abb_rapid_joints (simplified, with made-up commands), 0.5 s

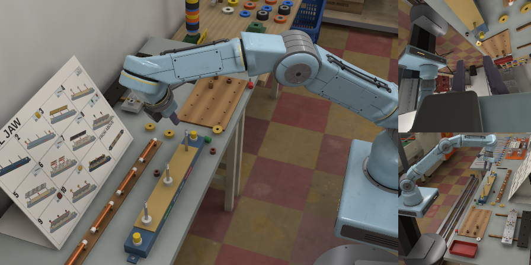R joints -29 50 -7 50 -54 124 -84, 616 220 212, -19 -39 -90, 90 -43 0, 30. Torso joints 505. Base. Camera 238 1097 1003, 25 -71 -66, -94 -33 0
MoveAbsJ [-29.4,50.4,-7.4,50.3,-54.0,123.7,-83.6], v10, fine, tool0;
g_MoveTo 30.3;
Set_torso [505.3];
Set_base [0.0,0.0,0.0];

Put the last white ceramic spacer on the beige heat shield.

MoveAbsJ [-19.1,43.9,-5.5,68.0,-48.8,101.3,-82.8], v300, fine, tool0;
